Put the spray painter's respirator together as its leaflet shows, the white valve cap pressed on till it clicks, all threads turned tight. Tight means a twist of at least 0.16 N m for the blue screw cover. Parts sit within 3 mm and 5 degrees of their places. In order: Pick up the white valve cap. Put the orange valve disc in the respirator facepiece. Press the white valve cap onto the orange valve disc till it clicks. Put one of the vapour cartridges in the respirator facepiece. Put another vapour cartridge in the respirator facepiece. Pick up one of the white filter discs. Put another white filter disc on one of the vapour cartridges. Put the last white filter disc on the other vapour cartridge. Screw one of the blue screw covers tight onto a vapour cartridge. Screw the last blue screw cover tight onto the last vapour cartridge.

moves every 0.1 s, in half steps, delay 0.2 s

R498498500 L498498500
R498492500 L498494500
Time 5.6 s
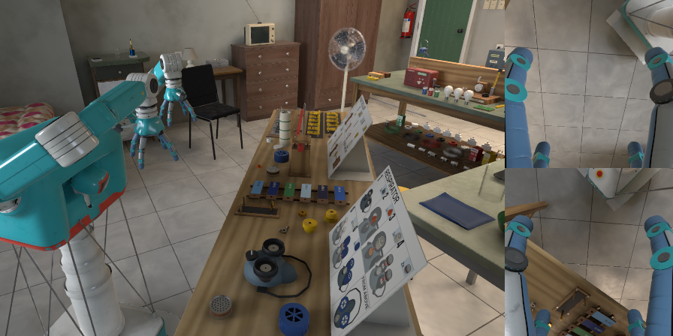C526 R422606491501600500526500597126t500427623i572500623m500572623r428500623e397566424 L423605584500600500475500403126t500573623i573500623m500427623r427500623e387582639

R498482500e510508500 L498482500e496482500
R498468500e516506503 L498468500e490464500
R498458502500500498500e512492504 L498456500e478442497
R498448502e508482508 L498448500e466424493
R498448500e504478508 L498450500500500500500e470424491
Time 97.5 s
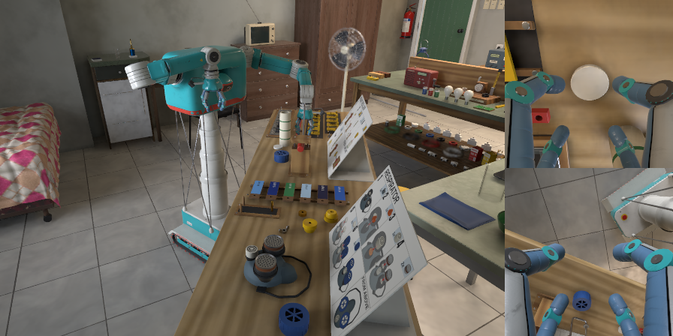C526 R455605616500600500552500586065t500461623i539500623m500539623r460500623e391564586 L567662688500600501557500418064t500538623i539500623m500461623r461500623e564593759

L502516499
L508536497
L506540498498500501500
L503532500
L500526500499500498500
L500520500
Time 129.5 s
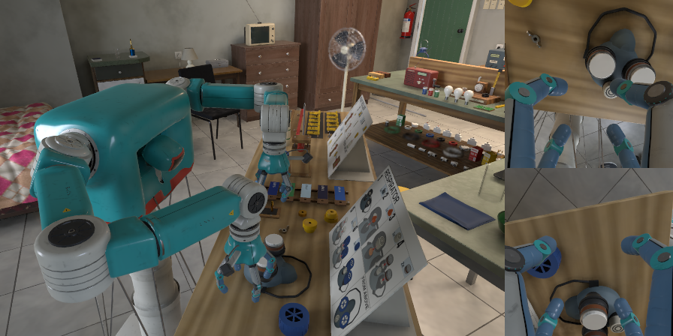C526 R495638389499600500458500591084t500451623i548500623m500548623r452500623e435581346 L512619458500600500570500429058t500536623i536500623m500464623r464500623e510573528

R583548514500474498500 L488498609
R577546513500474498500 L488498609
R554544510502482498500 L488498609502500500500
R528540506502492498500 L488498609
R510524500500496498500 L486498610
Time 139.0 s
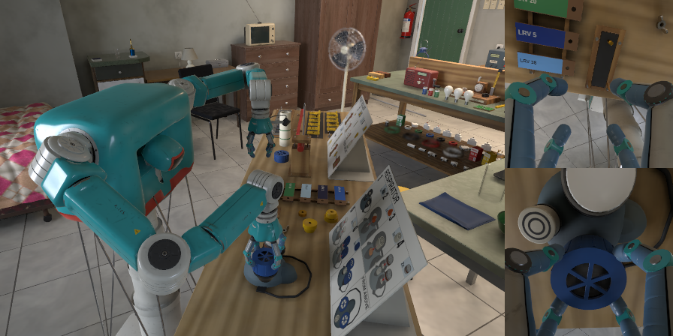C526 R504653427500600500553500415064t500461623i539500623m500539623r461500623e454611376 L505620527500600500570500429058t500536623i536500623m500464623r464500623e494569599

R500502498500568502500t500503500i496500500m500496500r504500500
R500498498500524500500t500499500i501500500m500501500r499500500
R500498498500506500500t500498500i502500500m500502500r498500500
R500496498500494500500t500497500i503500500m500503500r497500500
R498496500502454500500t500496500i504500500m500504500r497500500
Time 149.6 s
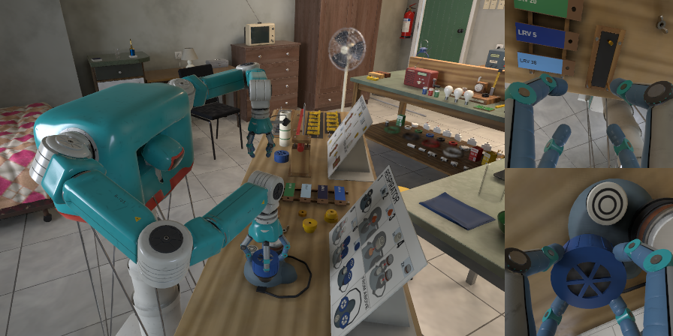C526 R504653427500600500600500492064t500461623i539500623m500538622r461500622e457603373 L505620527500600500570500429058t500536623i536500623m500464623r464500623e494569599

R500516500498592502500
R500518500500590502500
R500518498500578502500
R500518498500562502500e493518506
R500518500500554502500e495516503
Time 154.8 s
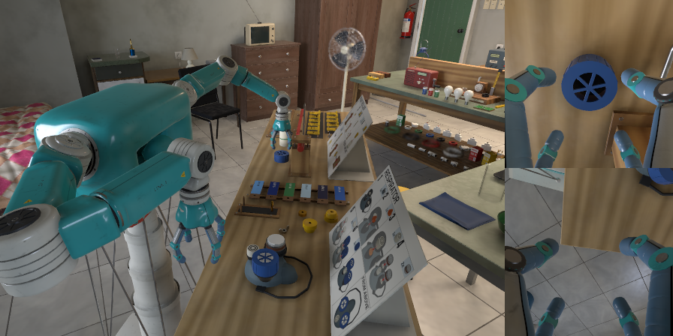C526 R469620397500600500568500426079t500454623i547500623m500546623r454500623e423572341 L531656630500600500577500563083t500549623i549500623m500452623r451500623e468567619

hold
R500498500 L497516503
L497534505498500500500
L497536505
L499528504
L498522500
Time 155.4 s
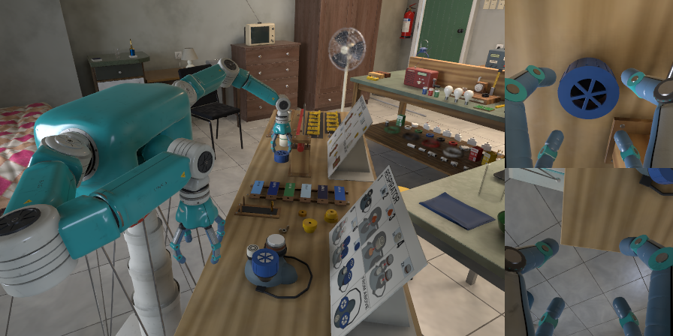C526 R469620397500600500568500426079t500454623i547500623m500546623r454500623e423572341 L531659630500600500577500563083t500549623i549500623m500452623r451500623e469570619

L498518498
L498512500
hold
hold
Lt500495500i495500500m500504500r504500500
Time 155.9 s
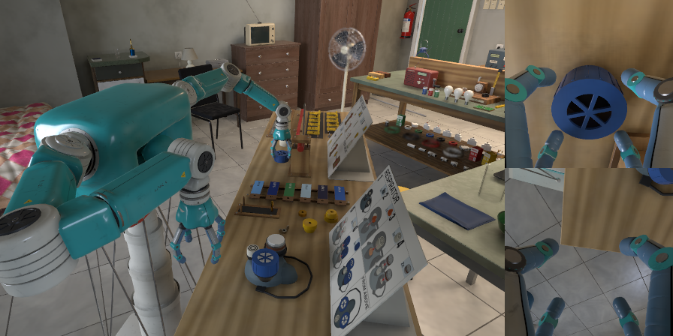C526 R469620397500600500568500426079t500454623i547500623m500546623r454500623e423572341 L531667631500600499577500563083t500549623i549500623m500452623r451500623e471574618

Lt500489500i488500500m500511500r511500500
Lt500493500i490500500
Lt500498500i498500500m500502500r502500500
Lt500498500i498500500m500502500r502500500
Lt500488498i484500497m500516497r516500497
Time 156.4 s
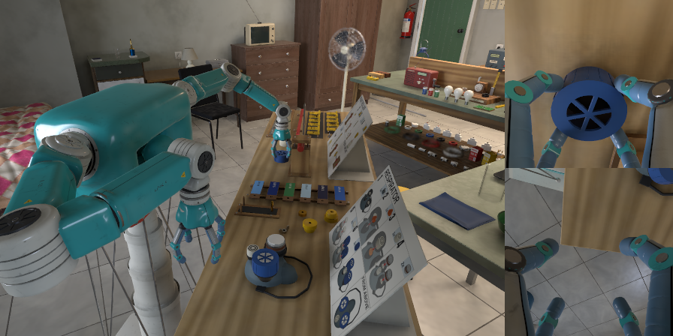C526 R469620397500600500568500426079t500454623i547500623m500546623r454500623e423572341 L531667631500600500577500563068t500541623i540500623m500459623r459500623e471574618

Lt500479495i470500491m500530491r530500491
Lt500476492i466500487m500534487r534500487
Lt500480494i471500490m500529490r529500490
Lt500484496i476500493m500525493r525500493
Lt500486496i479500494m500521494r521500494
Lt500488497i482500495m500519495r519500495
Lt500489498i483500496m500517496r517500496
L500492500t500490498i485500496m500516496r516500496
L500468500i485500497r515500497
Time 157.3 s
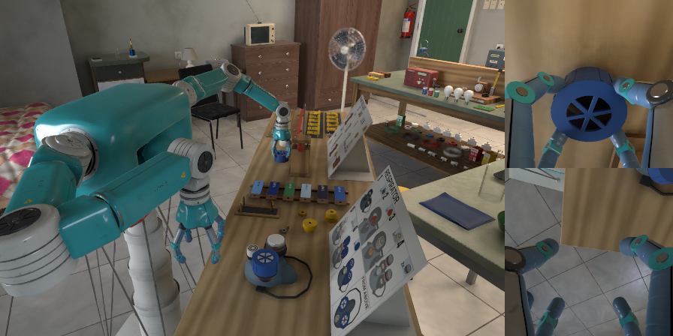C526 R469620397500600500568500426079t500454623i547500623m500546623r454500623e423572341 L531667631500600500577500563063t500538623i538500623m500461623r461500623e471574618

L500440500m500515497
L500416500
L494400501
L474400504
L450412507500498500500
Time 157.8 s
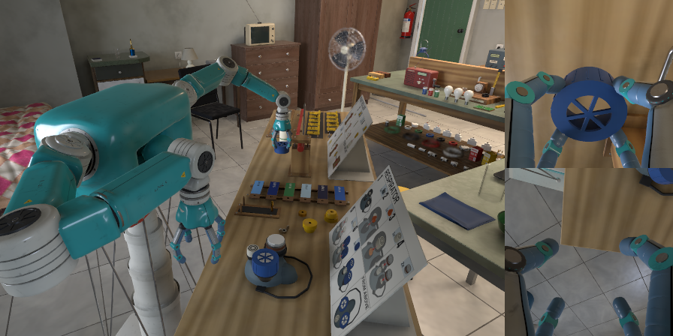C526 R469620397500600500568500426079t500454623i547500623m500546623r454500623e423572341 L531653631500600500577500563064t500539623i538500623m500461623r461500623e468567619

L424442509500496500500
L404474503500494500500
L413492471498492500500
L437496432498492502500
L469496409500494502500e477484497
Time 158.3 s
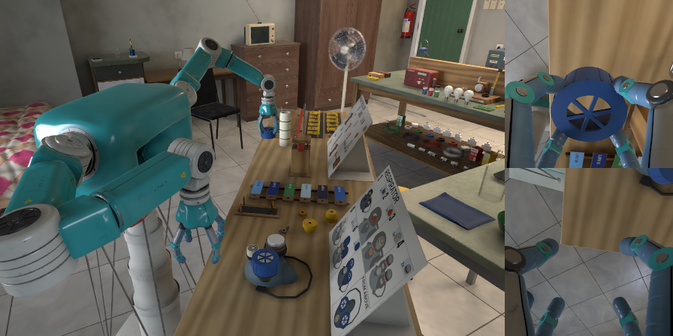C526 R469620397500600500568500426079t500454623i547500623m500546623r454500623e423572341 L512637632501600500575499566064t500539623i538500623m500461623r461500623e451549621

L491498397500496500500
L500498391498496500500
L502498391498494502500
L504496390500494502500
L502498391500494500500
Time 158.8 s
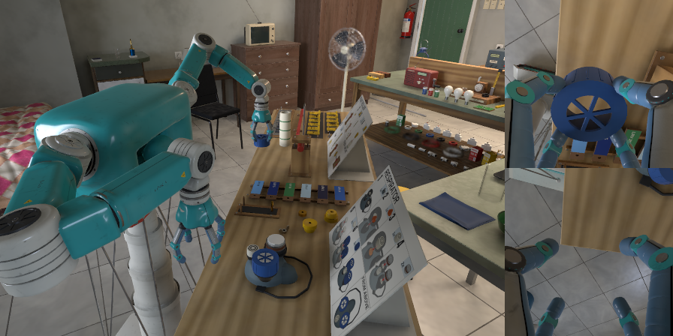C526 R469620397500600500568500426079t500454623i547500623m500546623r454500623e423573341 L507637605500600500571500570064t500539623i538500623m500461623r461500623e447544620

L502498393498494500500
L502496393498496500500
L502498393500496500500
L502498393500494500500
L502496393498494500500
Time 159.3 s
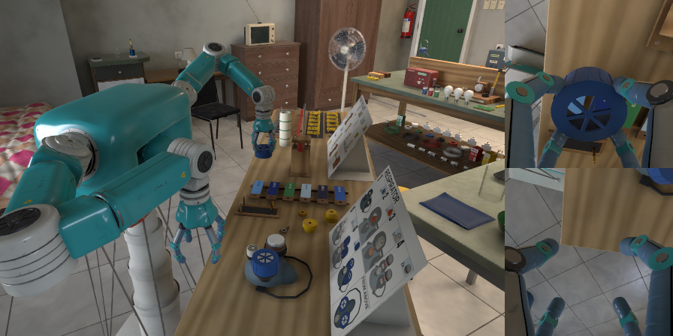C526 R469620397500600500568500426079t500454623i547500623m500546623r454500623e423573341 L508637574500600500568500574064t500539623i538500623m500461623r461500623e458553620

L502496393498494500500e584554462
L502498393500494500500
L502498393500494500500
L502498393500494500500
L502498393500496500500
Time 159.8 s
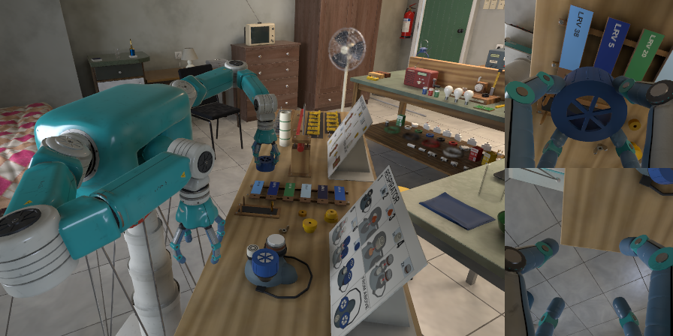C526 R469620397500600500568500426079t500454623i547500623m500546623r454500623e423573341 L510637544500600500564500577064t500539623i538500623m500461623r461500623e480569612

L502498393500496500500
L502496393500494500500
L502496393500494500500
L502498393498494500500
L502498393498494500500
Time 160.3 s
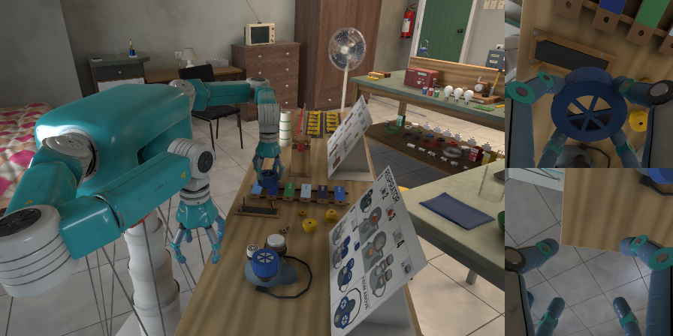C526 R469620397500600500568500426079t500454623i547500623m500546623r454500623e423573341 L511637513500600500560500580064t500539623i538500623m500461623r461500623e502581588

L504498390
L504496390500496498500
L502496393500494498500
L502498393500494500500
L502498391498494500500
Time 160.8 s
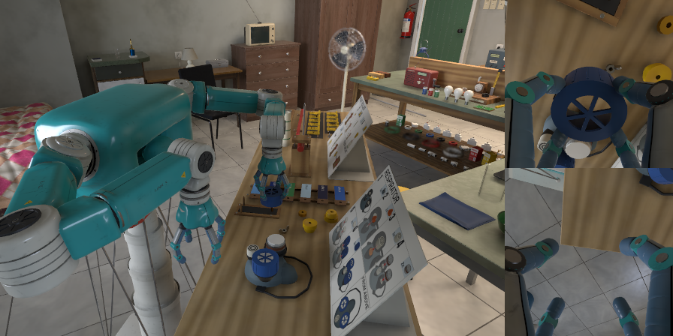C526 R469620397500600500568500426079t500454623i547500623m500546623r454500623e423573341 L512637486500600500556500583064t500539623i538500623m500461623r461500623e511586558

L502496391498496498500
L502498399500496498500
L501508424
L501518451498498500500
L501512477498498500500
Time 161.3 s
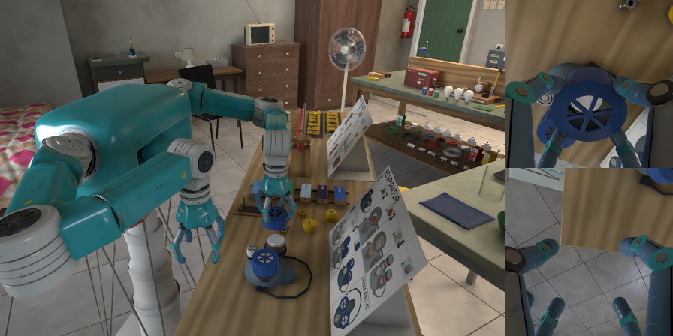C526 R469620397500600500568500426079t500454623i547500623m500546623r454500623e423573341 L513637454500600500552500586064t500539623i538500623m500461623r461500623e509586529

L499502494
hold
L498496500500500498500
L498500500
L498514500
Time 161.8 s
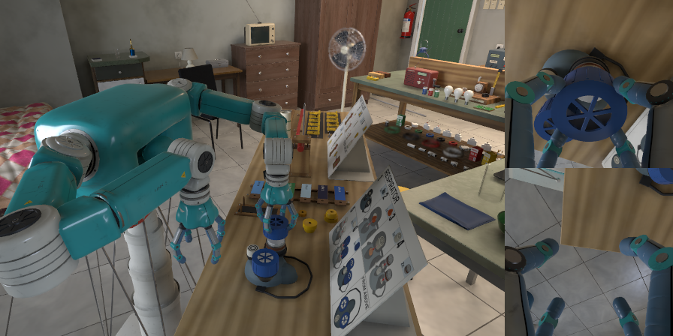C526 R469620397500600500568500426079t500454623i547500623m500546623r454500623e423573341 L513640449500600500551500586064t500539623i538500623m500461623r461500623e507587522

L498528500
L498530500
L498526500
L498524498
L498522498
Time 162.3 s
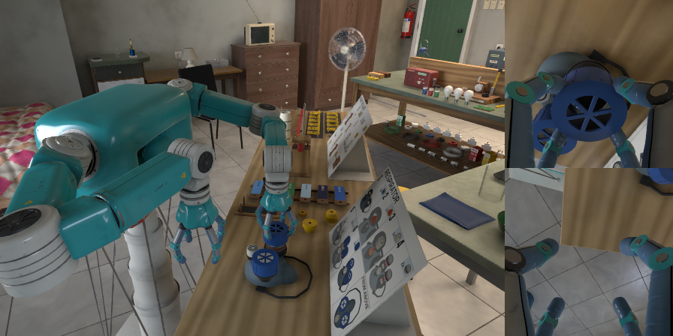C526 R469620397500600500568500426079t500454623i547500623m500546623r454500623e423573341 L513646449500600500551500586064t500539623i538500623m500461623r461500623e507589522

L498522500
L498520502
L498510500
hold
hold
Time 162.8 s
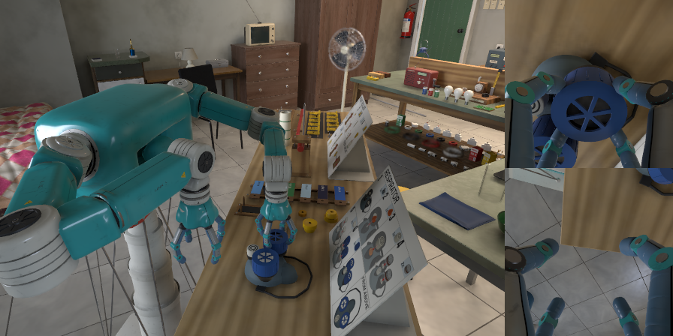C526 R469620397500600500568500426079t500454623i547500623m500546623r454500623e423573341 L513652449500600500551500586064t500538623i538500623m500461623r461500623e506593521

L500504500500546500500
L498506500500592498500
L498506500500606498500
L498506500500608500500
L498506500500610500500
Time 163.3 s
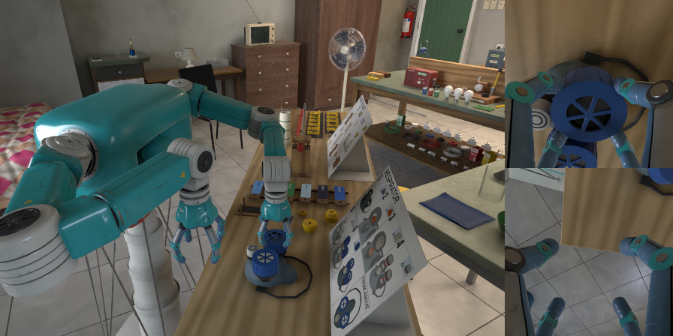C526 R468620397500600500568500426079t500454623i547500623m500546623r454500623e423573341 L513652449501600500576499564064t500539623i538500623m500461623r461500623e506592521

L498506500500610500500
L498506500498610500500
L498506500498610498500
L498506500500610498500
L498506500500610498500
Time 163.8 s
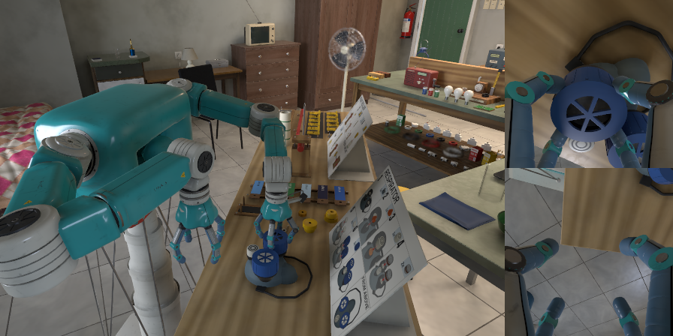C526 R468620397500600500568500426079t500454623i547500623m500546623r454500623e423573341 L513652449500600500591500458064t500538623i539500623m500461623r461500623e506589520

L498506500498608500500
L498506502498608500500
L498506502500610498500
L498506500500610498500
L496506501500610500500
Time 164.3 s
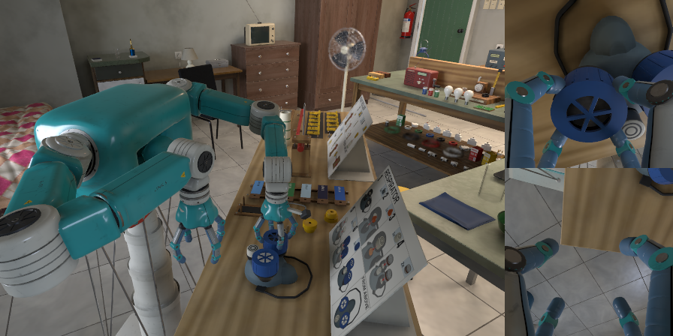C526 R469620397500600500568500426079t500454623i547500623m500546623r454500623e423573341 L514652449501600500511500401064t500539623i538500623m500461623r461500623e506587520

L497506503498610500500
L498506502498610500500
L498506502498610498500
L497506503500610498500
L498506502500610500500
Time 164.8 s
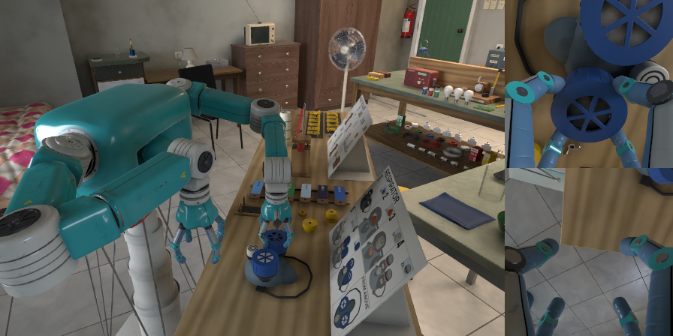C526 R469620397500600500568500426079t500454623i547500623m500546623r454500623e423573341 L514652449501600500420500440064t500539623i538500623m500461623r461500623e507586520

L498506502500610500500
L498506502498608500500
L498506502498608500500
L498506502500610500500
L498506502500610498500
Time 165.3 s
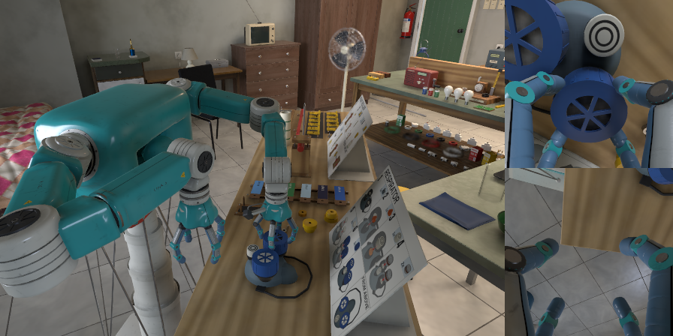C526 R468620397500600500568500426079t500454623i547500623m500546623r454500623e423573341 L514653449501600500407501537064t500539623i539500623m500461623r461500623e507584520

L498506502498602500500t500492499i488500498m500512498r511500498
L498500502500564500500t500497500i496500500m500504500r504500500
L498494502500522500500t500501500i501500500m500499500r499500500
L498488502t500502500i502500500m500498500r498500500
L498482502t500503500i503500500m500497500r497500500
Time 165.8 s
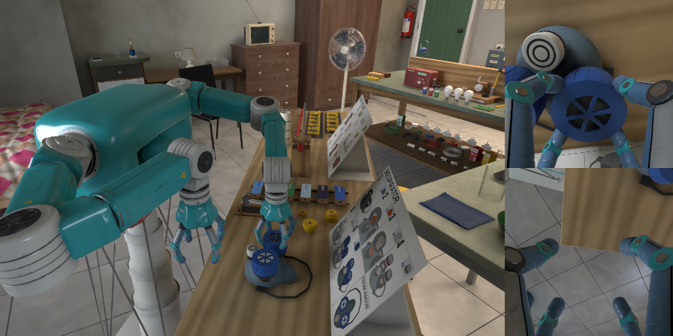C526 R469620397500600500568500426079t500454623i547500623m500546623r454500623e423573341 L513652449501600500462500592065t500539623i539500623m500460623r460500623e507584520

L498476500500502500500t500504500i504500500m500497500r496500500
L498478500500494500500t500505500i505500500m500495500r495500500
L498488500500452502500m500496500
L498494500500410502500
L498498500502392500500i501500500
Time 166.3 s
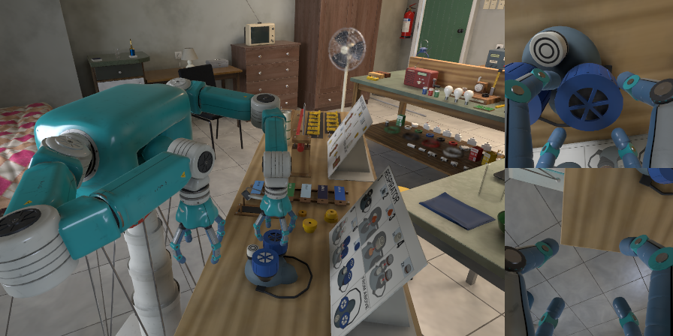C526 R469620397500600500568500426079t500454623i547500623m500546623r454500623e423573341 L513648449501600500456500590076t500545623i545500623m500455623r455500623e507581520

L498498500502388500500
L498498500500388502500
L498498500500388502500
L500498500500388502500
L498496500500388500500
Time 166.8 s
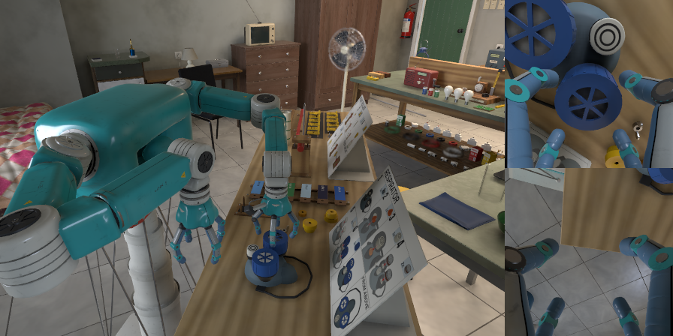C526 R469620397500600500568500426079t500454623i547500623m500546623r454500623e423573341 L513648449500600500400500508079t500546623i546500623m500454623r454500623e507581520

L498496500502388500500
L498498500502388502500
L498498500500388502500e499512504
L498498500500388500500
L498498500500388500500
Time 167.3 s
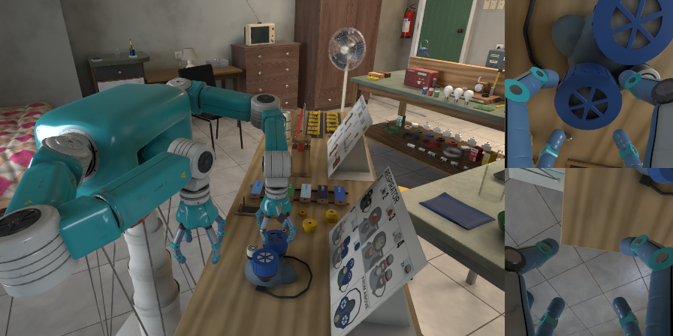C526 R469620397500600500568500426079t500454623i547500623m500546623r454500623e423573341 L513648449500600500445500416079t500546623i546500623m500454623r454500623e507582520

L498496500500388502500
L500496500502388502500
L500498500502388502500
L498498500500388500500
L498496502500388500500
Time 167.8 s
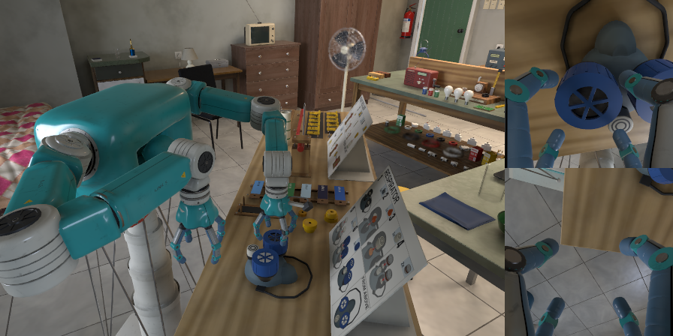C526 R469620397500600500568500426079t500454623i547500623m500546623r454500623e423573341 L513648449500600500547500412079t500546623i546500623m500454623r454500623e507584520

L498496502502388502500
L498498500502388502500
L498498498500388502500
L500500500500396500500
L500512500500436500500
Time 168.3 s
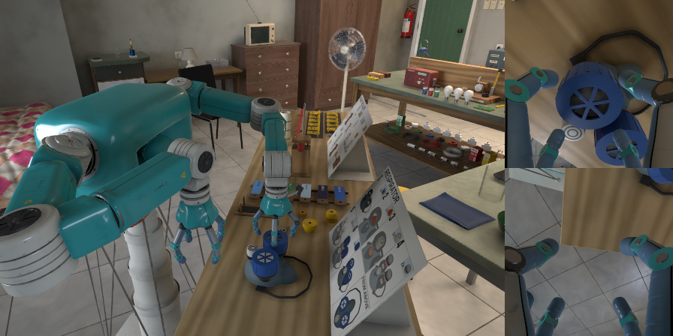C526 R469620397500600500568500426079t500454623i547500623m500546623r454500623e423572341 L513648449500600500600500499079t500546623i546500623m500454623r454500623e507584521

L498522500500478500500t500496500i496500500m500504500r504500500
L498516500t500495500i495500500m500505500r505500500
Lt500495500i495500500m500505500r505500500
L498498500500500500500t500495500i495500500m500505500r505500500
Lt500496500i495500500m500505500r505500500
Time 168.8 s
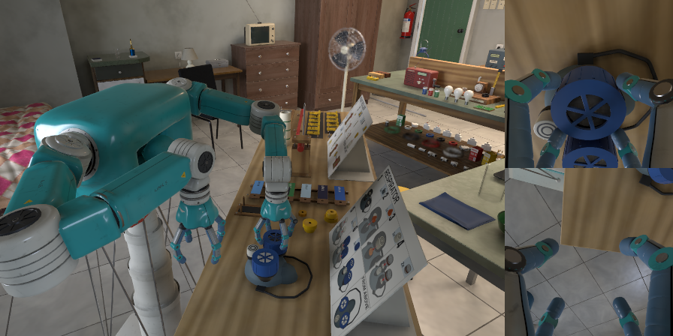C526 R469620397500600500568500426079t500454623i547500623m500546623r454500623e423572341 L514652449501600500593499538072t500542623i543500623m500457623r457500623e506587521

Lt500493499i490500498m500510498r510500499
Lt500484496i477500494m500523494r523500494
Lt500478493i468500489m500532489r531500489
Lt500481494i472500491m500528491r527500491
Lt500484496i477500493m500524493r523500493
Lt500487497i480500495m500520495r520500495
Lt500488498i482500496m500518496r518500496
Lt500489498i483500496m500517496r516500496
Lt500490498i485500497m500515497r515500497
L498498500t500491498r514500497
L498502500500508500500i486500497m500514497
L498504500500548500500r513500497
L498504500500590500500
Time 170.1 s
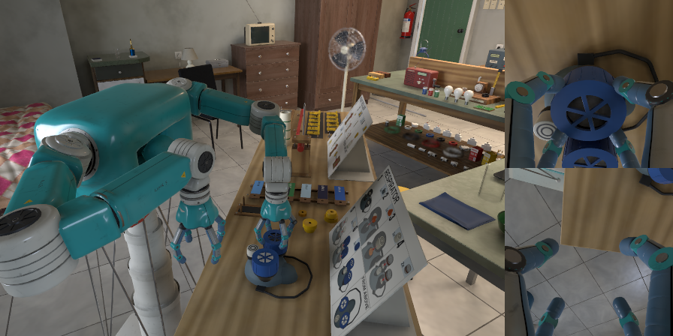C526 R469620397500600500568500426079t500454623i547500623m500546623r454500623e423572341 L514652449501600500593499538064t500538623i539500623m500461623r461500623e506587520

L498504500500610498500
L498504500498614498500
L498504500498614500500
L498504500500614498500
L498504500500614498500
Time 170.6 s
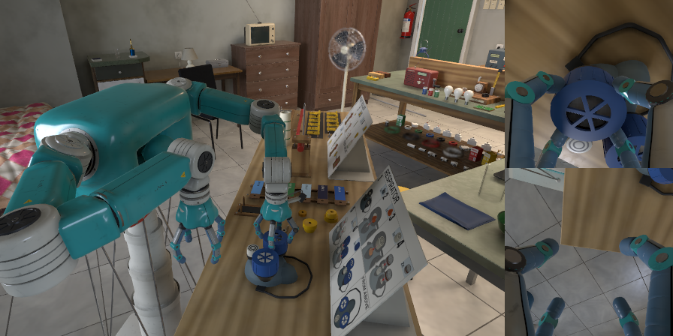C526 R469620397500600500568500426079t500454623i547500623m500546623r454500623e423572341 L514653449501600500592499462064t500539623i539500623m500461623r461500623e506586520

L498504500498614498500
L498504500498614500500
L498504500498614500500
L498504500498612498500
L498504500498612498500
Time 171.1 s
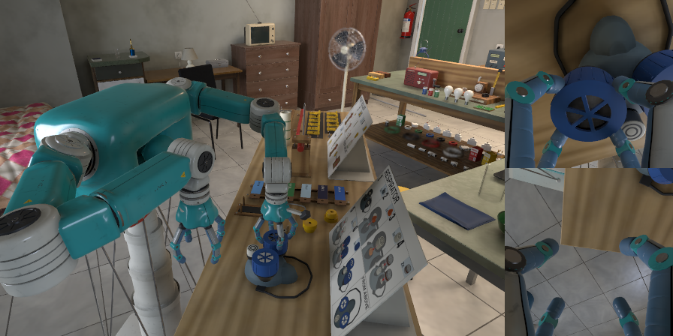C526 R469620397500600500568500426079t500454623i547500623m500546623r454500623e423572341 L513653449500600500510500401064t500539623i539500623m500461623r461500623e506585520

L498504500498614498500
L498504500498614500500
L498504500498614500500t500490498m500515497r514500497
L498504500498614498500
L498504500498614498500
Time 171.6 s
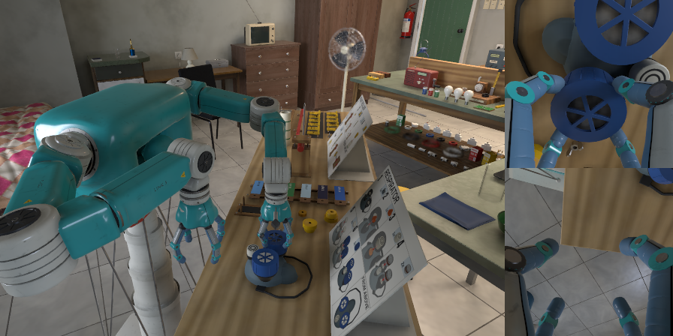C526 R469620397500600500568500426079t500454623i547500623m500546623r454500623e423572341 L513653449501600500418501443064t500539623i539500623m500461623r461500623e507584519

L498504500500614500500
L498504500500614500500
L498504500498614500500
L498504500498614500500
L498504500498606500500t500493498i489500498m500511498r511500498
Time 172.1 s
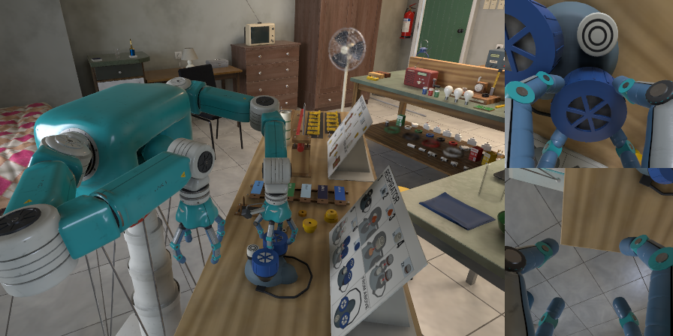C526 R469620397500600500568500426079t500454623i547500623m500546623r454500623e423572341 L514653449501600500411501545064t500538623i539500623m500461623r461500622e506583519

L498500500500566500500t500497500i496500500m500504500r504500500
L498496500500524500500t500501500i501500500m500499500r499500500
L498490500t500502500i502500500m500498500r498500500
L498482500t500503500i503500500m500497500r497500500
L498478500t500504500i504500500m500496500r496500500
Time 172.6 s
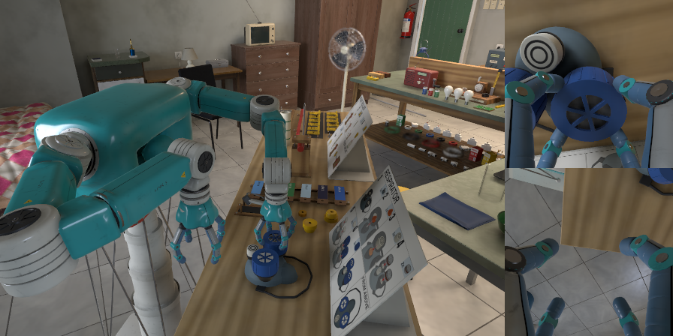C526 R469620397500600500568500426079t500454623i547500623m500546623r454500623e423572341 L514653449501600500463500593066t500540623i540500623m500460623r460500623e507583519

L498480500500492500500t500505500i505500500m500495500r495500500
L498486502500454500500
L500494502500416502500m500498500
L500498500500398502500
L498498500502394502500
